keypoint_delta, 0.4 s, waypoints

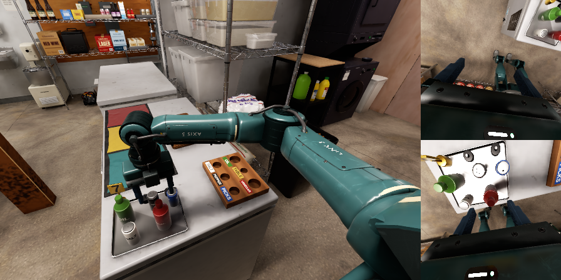R -148 407 317, 0 100 0, 91 0 41, 70. L -408 223 64, 0 100 1, 91 -1 41, 110. Base. Head -24 36. Camera 1407, 0 58 81, 100 0 0

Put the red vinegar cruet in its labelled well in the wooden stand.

R502601500500500500500500500 L500500500 B500500500
